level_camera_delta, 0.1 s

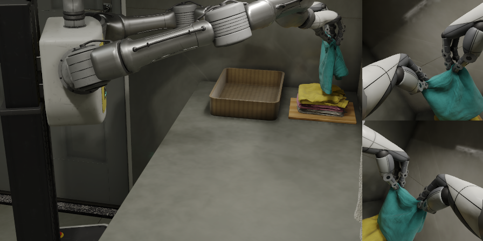R 497 439 1748, 45 84 31, 81 -53 26, 0, tips 17 44 134, 25 58 137, 6 61 135, -11 52 131. L 500 437 1846, 51 84 -18, -85 53 4, 1, tips 17 -41 134, 26 -56 136, 7 -61 135, -12 -52 132. Base. Camera 726, 0 38 92, 100 0 0

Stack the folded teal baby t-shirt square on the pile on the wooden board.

R516501508500505498500t504533483i495477490m499492496r500500500 L520501508500504498499t504467484i494521490m500509496r500500500 B500500500
